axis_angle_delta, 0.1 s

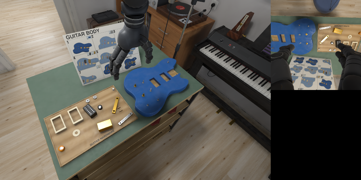R 694 -102 303, 0 0 -100, -11 99 0, 140, tips 0 -82 177, 15 80 179, -15 80 179. Base. Camera 328 86 699, 51 -30 -81, -44 -90 5

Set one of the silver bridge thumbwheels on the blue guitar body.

position: 1.9 2.8 -2.4; rotation: 0.00 -0.01 1.00 16.4; gripper: 12.6; thumb: 0.0 0.8 0.0; index: 0.0 -1.0 -0.1; middle: 0.0 -1.0 -0.1
base: 0.0 0.0 0.0
